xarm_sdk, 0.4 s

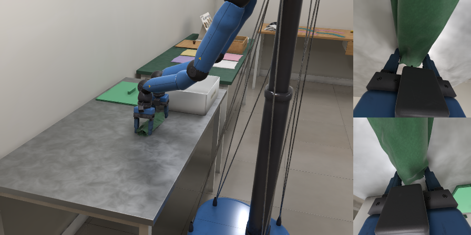R 493 -120 815, -3 -16 -99, 100 -1 -3, 61. L 494 124 815, -3 16 -99, -100 -1 2, 61. Base. Camera -155 1728 1612, 26 -88 -38, -95 -30 4
right.set_servo_cartesian([493.2, -120.0, 814.9, -178.5, 9.1, 89.8])
right.set_gripper_position(554)
left.set_servo_cartesian([494.3, 124.3, 814.9, 178.6, 9.1, -89.8])
left.set_gripper_position(554)
base.move(0.0, 0.0, 0.0)

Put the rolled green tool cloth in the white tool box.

right.set_servo_cartesian([493.5, -120.0, 812.7, -177.9, 9.1, 90.1])
right.set_gripper_position(480)
left.set_servo_cartesian([493.3, 124.3, 811.6, 178.1, 9.0, -89.9])
left.set_gripper_position(476)
base.move(0.0, 0.1, 0.0)
